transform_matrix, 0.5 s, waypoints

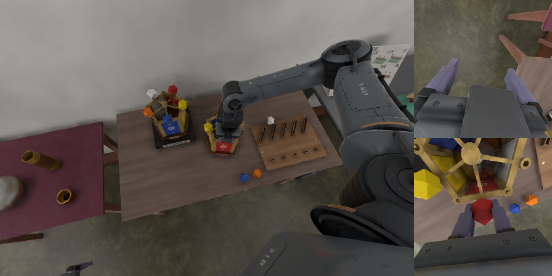R 376 -320 211, 0 0 -100, -74 -68 0, 35. L 341 399 195, 1 0 -100, 82 -58 0, 94. Base. Camera 203 -41 957, 29 -28 -92, -69 -72 0
right matrix: 0.677 -0.736 0.000 0.376 -0.736 -0.677 -0.002 -0.320 0.002 0.001 -1.000 0.211; gripper: 0.035
left matrix: 0.577 0.817 0.006 0.341 0.817 -0.577 0.001 0.399 0.004 0.004 -1.000 0.195; gripper: 0.094
base: 0.000 0.000 0.000

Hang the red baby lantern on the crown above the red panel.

right matrix: 0.677 -0.736 0.001 0.376 -0.736 -0.677 -0.003 -0.321 0.003 0.001 -1.000 0.204; gripper: 0.033
left matrix: 0.577 0.817 0.006 0.341 0.817 -0.577 0.001 0.399 0.004 0.004 -1.000 0.196
